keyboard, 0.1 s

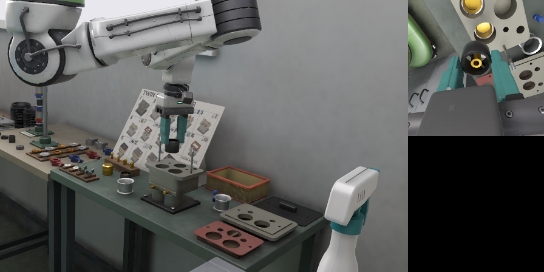R -63 296 1132, 0 100 0, 83 0 56, 39. Base. Camera 1306, 2 24 97, 100 -8 0

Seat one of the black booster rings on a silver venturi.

> a7 f13 w13 e5 x10
